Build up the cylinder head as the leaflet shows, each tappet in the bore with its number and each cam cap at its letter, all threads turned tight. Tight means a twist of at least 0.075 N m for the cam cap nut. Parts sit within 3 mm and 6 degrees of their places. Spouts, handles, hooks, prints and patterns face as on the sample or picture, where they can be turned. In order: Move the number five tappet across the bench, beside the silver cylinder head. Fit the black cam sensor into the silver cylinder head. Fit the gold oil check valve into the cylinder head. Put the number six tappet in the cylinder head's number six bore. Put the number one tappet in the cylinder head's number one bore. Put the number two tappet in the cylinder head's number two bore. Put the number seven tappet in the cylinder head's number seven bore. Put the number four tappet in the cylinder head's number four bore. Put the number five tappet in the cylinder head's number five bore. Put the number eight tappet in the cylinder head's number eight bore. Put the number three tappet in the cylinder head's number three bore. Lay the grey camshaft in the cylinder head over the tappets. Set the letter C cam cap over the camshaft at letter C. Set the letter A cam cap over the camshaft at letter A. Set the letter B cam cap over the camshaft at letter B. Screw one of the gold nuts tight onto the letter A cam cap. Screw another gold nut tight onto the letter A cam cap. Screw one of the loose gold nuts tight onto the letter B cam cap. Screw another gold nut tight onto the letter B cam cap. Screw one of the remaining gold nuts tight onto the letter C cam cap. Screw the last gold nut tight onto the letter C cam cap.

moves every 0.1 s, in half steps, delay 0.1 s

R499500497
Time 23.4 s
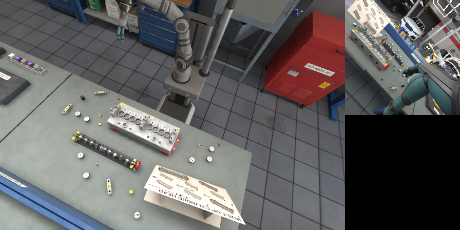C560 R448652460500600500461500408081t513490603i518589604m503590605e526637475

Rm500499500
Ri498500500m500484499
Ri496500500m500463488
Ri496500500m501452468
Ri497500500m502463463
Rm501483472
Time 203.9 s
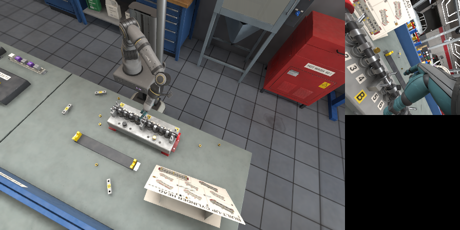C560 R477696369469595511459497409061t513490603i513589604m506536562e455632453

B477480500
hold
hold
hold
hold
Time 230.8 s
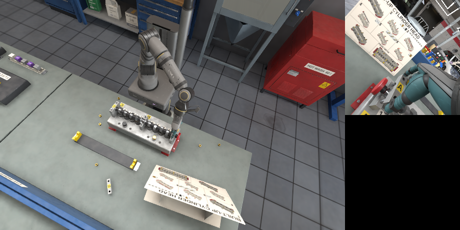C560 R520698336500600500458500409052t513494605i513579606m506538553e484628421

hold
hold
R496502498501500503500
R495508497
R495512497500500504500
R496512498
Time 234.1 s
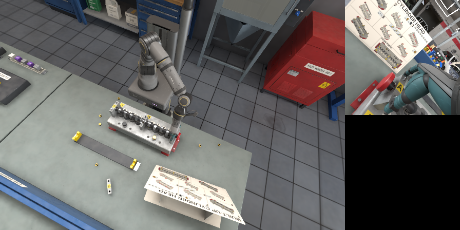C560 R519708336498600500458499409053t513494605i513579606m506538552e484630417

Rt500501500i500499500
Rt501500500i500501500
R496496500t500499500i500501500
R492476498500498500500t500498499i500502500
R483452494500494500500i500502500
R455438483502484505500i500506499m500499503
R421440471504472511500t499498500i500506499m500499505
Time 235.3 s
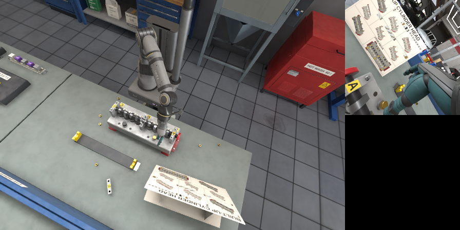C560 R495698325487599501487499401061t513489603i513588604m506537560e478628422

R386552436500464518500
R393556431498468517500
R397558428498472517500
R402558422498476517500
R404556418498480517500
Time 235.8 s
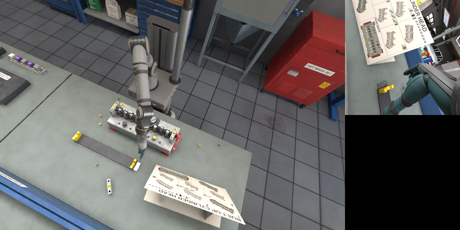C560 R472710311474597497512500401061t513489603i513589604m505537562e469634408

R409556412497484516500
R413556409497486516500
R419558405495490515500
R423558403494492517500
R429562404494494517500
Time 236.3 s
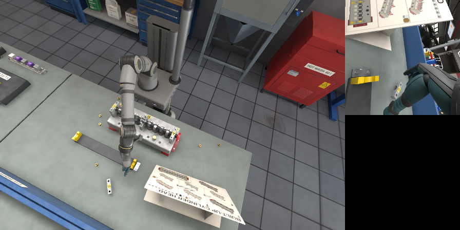C560 R454721293465593493522501402061t513489603i513589604m505537562e461647395

R435562409495494515500
R447556426497496512500
R460544445496498509500
R479526470
hold
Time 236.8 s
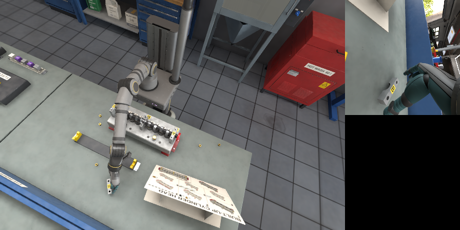C560 R440734274455589489526501403061t513489603i513589604m505537562e459674380

hold
R500498500
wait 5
R499498502
hold
hold
R494514499
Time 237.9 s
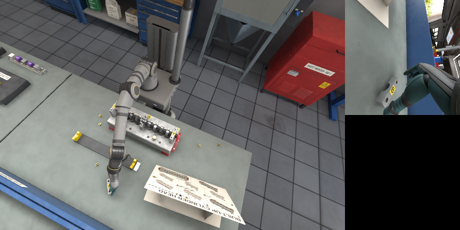C560 R439735273455588488526500403061t513489603i513589604m505537562e459674380

R487530498
R484540497
R481536498
R487524498
hold
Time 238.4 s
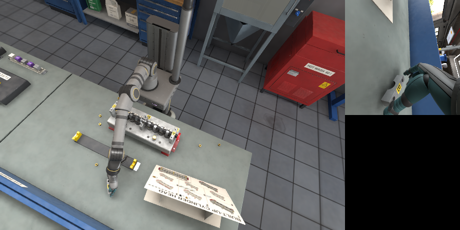C560 R437742273455588488526500403061t513489603i513589604m505537562e458680379

hold
hold
R497500501500502500500t500508502i500498501
Rt500510501i500496501
Rt500509501i500496501
R500498500t500505500i500495501
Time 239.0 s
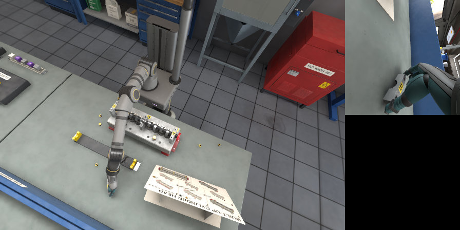C560 R436742273455588488525500403053t513497604i513586605m505537562e458681379

Rt500501500
Rt500505501i500492502m500499499
Rt500511501i500489502m501500497
Rt500513501i500489502
Rt500514501i500489501m500500497
R499496502m500500497
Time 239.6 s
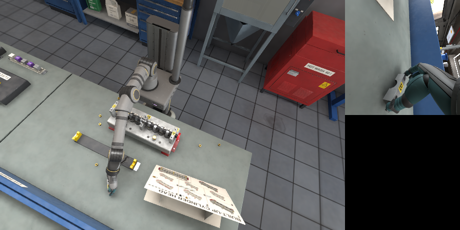C560 R437742273455588488525500403049t513498604i513582606m506537559e458681379

R501478507
R505454513500502500500t500512501m500500497
R518432536500508500500
R533422560500514500500
R541420584500520500500i500489502m500500498
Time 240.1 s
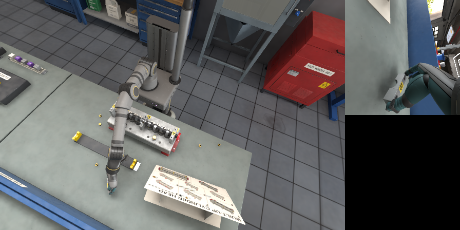C560 R438734276454588489523500403049t512498604i513582605m505537556e459667382

R544424597500522500500
R544428601501524498500
R546432602503524499500t501512501m500501498
R549432601503526499500
R551434602502526501500
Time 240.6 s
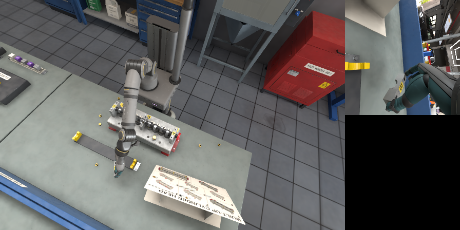C560 R448719296453588496507499400049t513498604i513582605m505537553e472642397

R551432602502526501500
R549434601502524501500
R549432601502524501500
R549434601501524498500
R551434602501526498500
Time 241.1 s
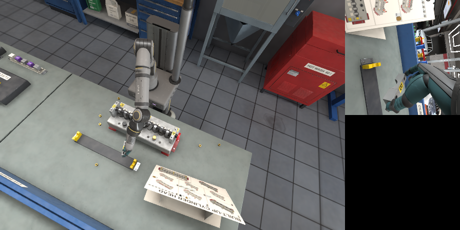C560 R459704319453588505488499401049t513498604i513582605m505538552e479630417

R551436602503526499500
R552444605502526501500
R553458606502526501500
R553484606502526501500
R550510599502524501500
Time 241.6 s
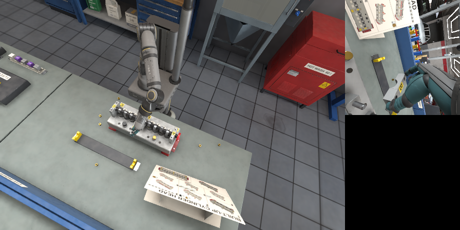C560 R469693339455589512471499404049t513498604i513582605m505538552e480626432

R540528579502520501500
R528530558503516499500
R516522532
hold
hold
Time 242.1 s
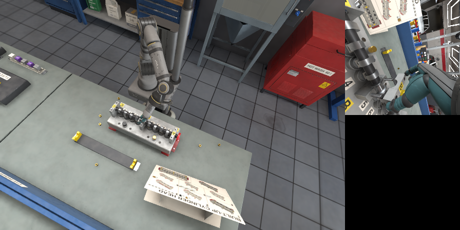C560 R477698356457588519458500409049t513498604i513582605m505538552e479625440

hold
hold
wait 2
R497500496
hold
Rt499513501i500490502
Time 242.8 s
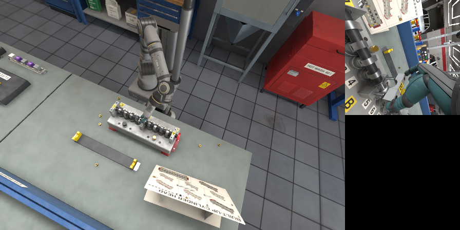C560 R477698356458588520458500409049t513498604i513582605m505538552e480625439

hold
hold
hold
hold
R499504502497504501500
R500508504496508500500
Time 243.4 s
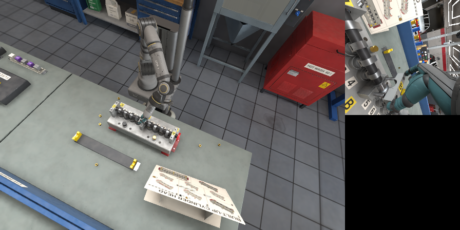C560 R477698356458588520458500409049t512499605i513583605m505538552e480625439

R500512504496508500500
R499512502
R498512499
R498512499
R498512499t501512501
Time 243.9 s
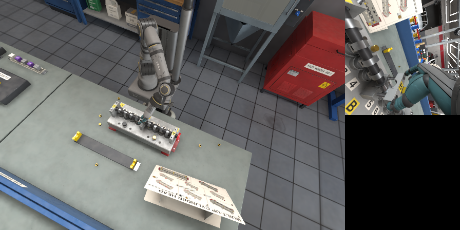C560 R477701356458589520454498411049t512499605i513583605m505538552e480625438

R498512499
R498512499
R497512501
R497512501
R497512501
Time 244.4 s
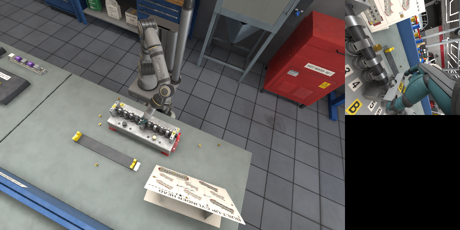C560 R477703356458589520454498411049t512499605i513583605m505538552e480625437

R498512499
R498512499
R498512499
R498514499
R498514499
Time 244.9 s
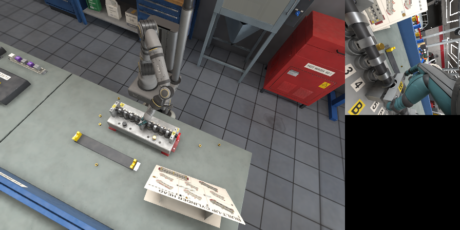C560 R477706356458589520454498411049t512499605i513583605m505538552e481625435

R498512499
hold
R497504501
hold
hold
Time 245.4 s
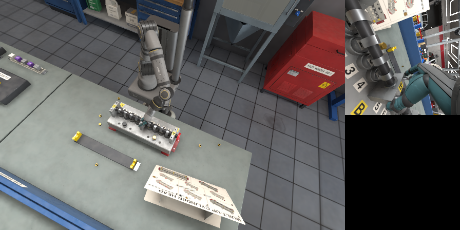C560 R477708356458589519454498411049t512499605i512583605m505538552e481625434

hold
Rt501512501i500491502
Rt501508501i502493501m500497508
Rt501500501i502499501m499503531
Rt501494500i505503500m499529549
Rt500493499i504504499m500550543
Rt500493498i503503499m500551523
Ri502502500m500538510
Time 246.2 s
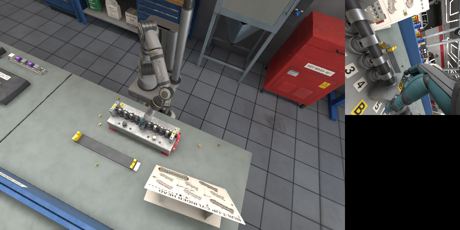C560 R477707357458589519454497411065t513493604i517589604m503554601e481625435

Ri503501500m502524500
Ri504502500m503518497
Ri502501500m502507499
R498490499m501500500
R498478499m500494501
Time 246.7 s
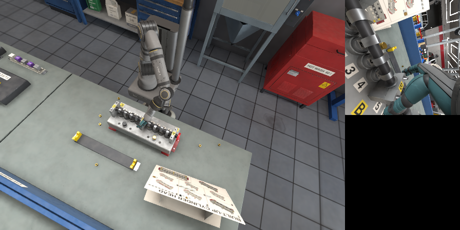C560 R477708356458589519454498411081t513490603i520589604m506595604e481625434

R498466499
R497462501
R498470499
hold
hold
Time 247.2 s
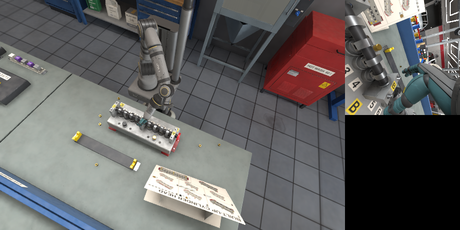C560 R477702356458589519454498411081t513490603i520590604m506590605e480625437

hold
R500496500t500502501i500499500m500499500
R506480496499500497500t500511501i500494501m500494500
R518462486497500496500t500517501i500489501m500488500
R547456467495502491500i500486501m500488500
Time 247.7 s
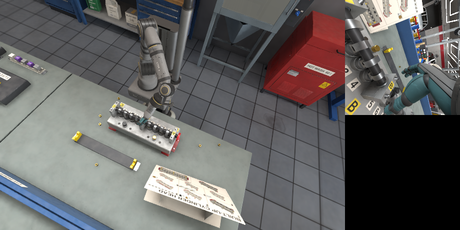C560 R479699356459589519454498411073t513499605i520583605m505584605e480625438

R576460448494502488500t500511500i500487500m500488500
R602474436494504484500t500512500i500488500m500488500
R612484434493502483500t500513500i500489500m500488500
R617492437491502482500t500512500i500488500m500488500
R619494442489502481500t500503500i500490500m500489500
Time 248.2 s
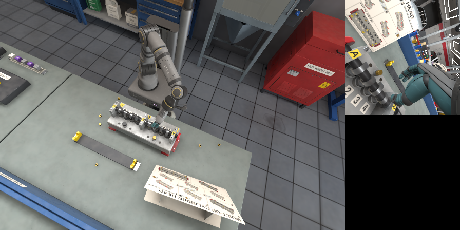C560 R500693343469594515452499412035t513517605i520564606m505566605e485627425

R621500447490504480500t500502500i500494500m500495500
R624504455490504480500t500499500i500499500m500499500
R625516462491502482500t500505499i500498499m500499499
R623528470491502482500t500501500i500499500m500497500
R616550480491502482500t500501500i500498500m500498500
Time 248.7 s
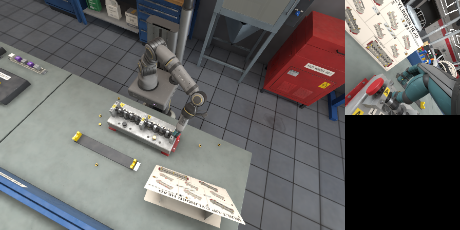C560 R527695333482598510450499413025t513521604i520558605m505559605e494635410

R607568485491502482500t500504499i499497499m500497499
R597586491492502485500t500501500i500499500m500499500
R589596494493502488500i500501500
R585604499493502488500
R580606499494502488500
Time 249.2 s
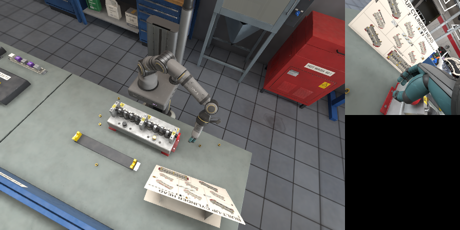C560 R548711331492600505448500414023t513521604i520557605m505557605e504644403

R577606502494502488500e550568471
R570602503494502490500
R556586503495500491500
R543564503496500494500
R524536501
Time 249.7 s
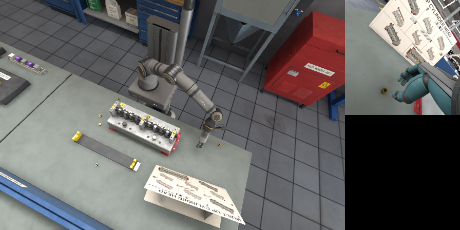C560 R564733331499600501447500415024t513521604i520558605m505557605e515658397

hold
hold
hold
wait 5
R496514500498496499500
R494530499498492499500
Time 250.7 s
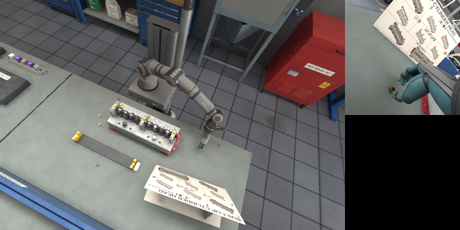C560 R566736331500600500447500415024t513521604i520558605m505557605e517661397

R494540499
R496538498
R498526499
hold
hold
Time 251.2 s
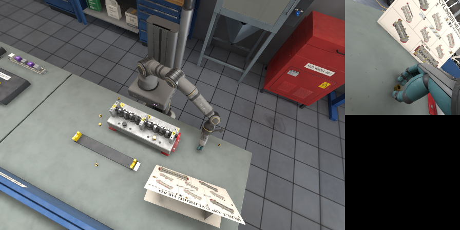C560 R566743331500600500450499413024t513521604i520558605m505557605e518663396

hold
Rt500502500i500498500m500497500
Rt500504500i500496500m500495500
Rt500504500i500496500m500495500
Rt500504500i500496500m500495500
Rt500504500i500496500m500495500
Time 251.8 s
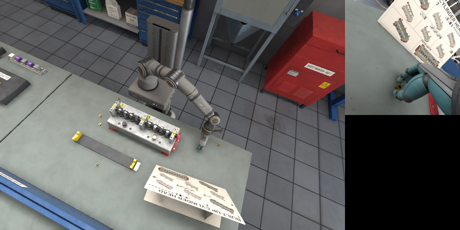C560 R566744331500600499450499413015t513525604i520554605m505552605e518664396

Ri500496500m500495500
Rt500504500i500496500m500495500
Rt500499500i500495500m500499500
Ri500495500m500500499
R497494501i500495500
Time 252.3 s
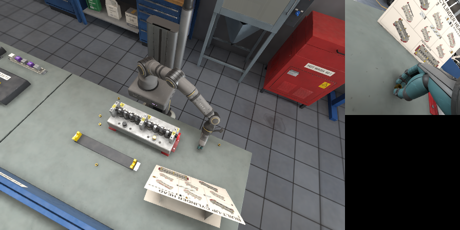C560 R566744331500600499450499413010t513526605i520548605m506549606e518664396

R493474501t500502500i500498500m500498500
R488448503t500506499i499499499m500497499
R468418507501504498500
R450400511500508500500t500506499i499499500m500496499
R432388516502512501500i500498500
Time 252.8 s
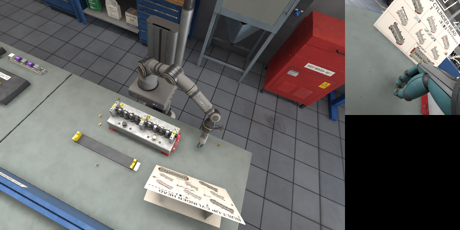C560 R563734332500600500449500414008t513527605i520546605m506548605e515658397

R427384518502514501500
R422384520502514501500i500498499m499496498
R420386519500514500500
R414392521500514500500
R407400522500516500500
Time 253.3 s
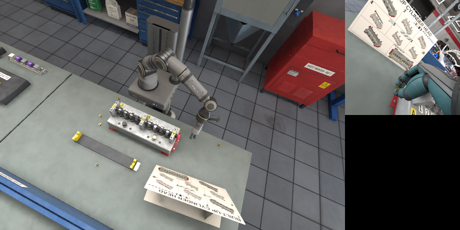C560 R545708336500600499440500420007t513527605i520545605m505548606e501639408

R397426526502518501500
R392454526502520501500
R404488525502518501500
R425506517502514501500
R455512510
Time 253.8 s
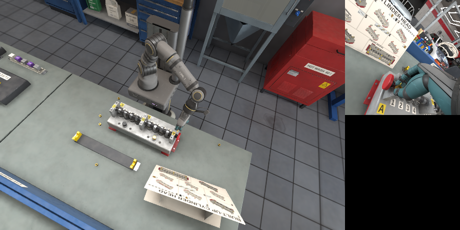C560 R525699341501600500431500428007t513527605i520545605m505548606e490630419

hold
R493502501
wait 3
R499504497
R500508496
R500512496
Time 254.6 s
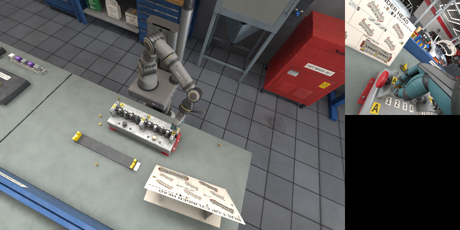C560 R523700342500600501430500429007t513527605i520545605m505548606e490630419

R499512497
R497512501t499505498i499500500
R497512501
hold
hold
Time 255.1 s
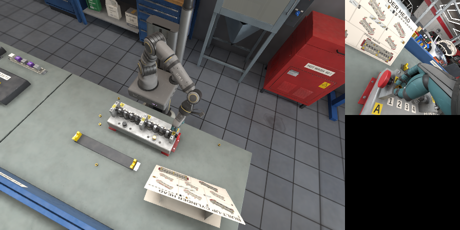C560 R523703341500600501430500429007t513527604i519546605m505548606e490630418

hold
R497500501498502499500t499503500i500499500m500497499
Rt500501500m500499500
Rt500499500i500501500m500501500
R495500502500498500500i500502500m500501500
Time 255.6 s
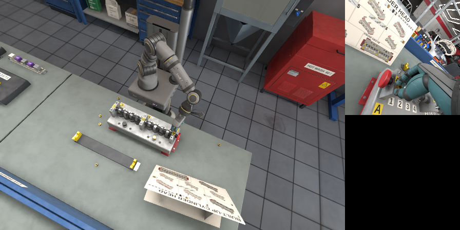C560 R523703341500600500429500429008t512527605i519546606m505549606e490630418

R478500518500490500500t500498500i500503500m500502500
R462500528500482500500t500497500i500503500m500503500
R465500508500480500500t500496500i499504500m500504500
R486498473500484500500t500498500m500504500
R524500450t500500499i500505500
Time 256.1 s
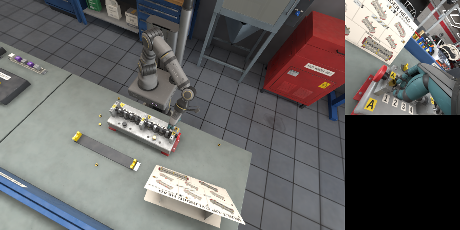C560 R518703343500600500437500422017t512523605i519551606m505553606e487628423

R550500455t500501500i501503500
R558498486m500501499
R547498514t509507500
R510500545t504504500
R475498557t501501500
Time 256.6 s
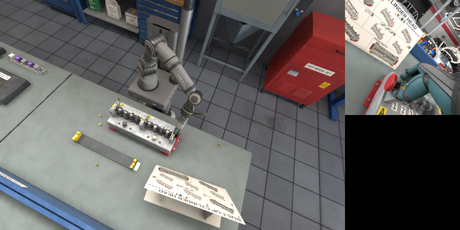C560 R527704341500600500438500421018t513524604i520554606m505555605e491630418

R446498543
R435500520m499493499
R451502487i499496499m499492498
R483500456i499495499m500498500
R522500444i500499500
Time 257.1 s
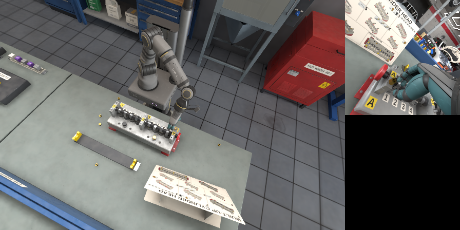C560 R518703344500600500438500421018t513524605i520555606m505554605e487628425

R549500455
R556498485
R547500514t509507500
R510500545
R475498557t501501500
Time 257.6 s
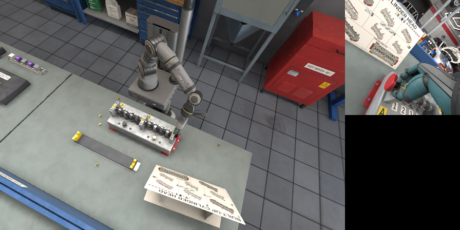C560 R527704341500600500438500422018t513524605i520554606m505554605e491630418

R446498543
R435502520
R451500487t499500500m499492497
R483500456i499495499m500498499
R522500444i500499499
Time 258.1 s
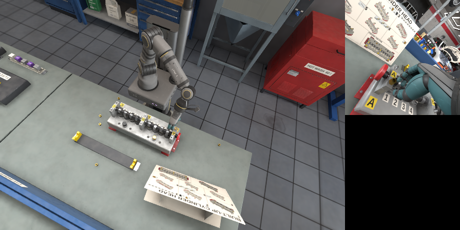C560 R518704344500600500438500421018t513524605i520555606m505554605e487628425

R549500455
R558498486
R547500514t510506499m500501500
R510502543t505504499
R473498556t501501499
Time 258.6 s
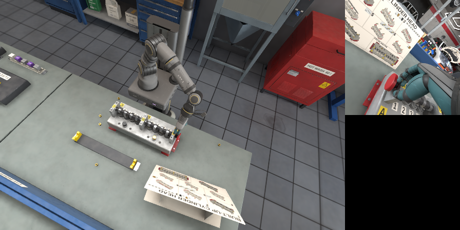C560 R527704341500600500438500422018t513524604i520554605m505555605e491630418

R446498543t500500501
R434500522t499499500m499493498
R451500486m499493498
R483498456i498496500m500498500
R522500444i499499500
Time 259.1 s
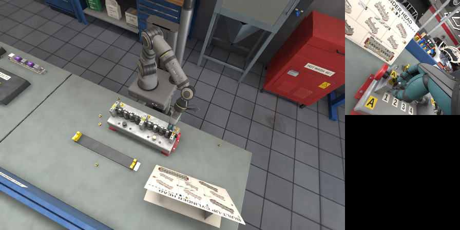C560 R518704343500600500438500422018t513524604i520555605m505554605e487628423

R550500455
R557498488
R549498514t510506501
R510500543
R473500556t501502500
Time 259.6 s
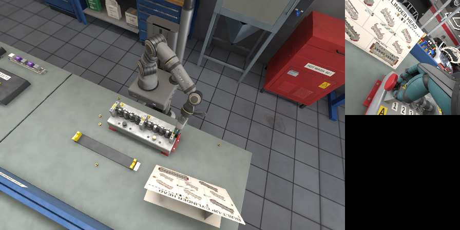C560 R527704340500600500438500422019t512523604i520554605m506554605e491631417

R447500541
R434502522
R451500487m498493498
R482500458i499496499m499498499
R522498444i500499500
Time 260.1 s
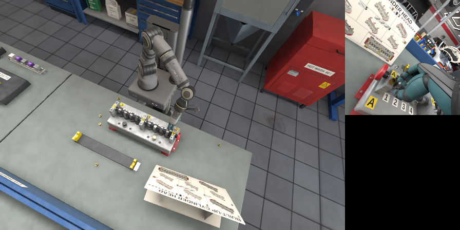C560 R518704343500600500438500422017t513525604i520555605m505554605e487628423

R550498455t500499500m500501500
R558496486
R549498513t511505500
R510502543t505504500
R473500556t501502500
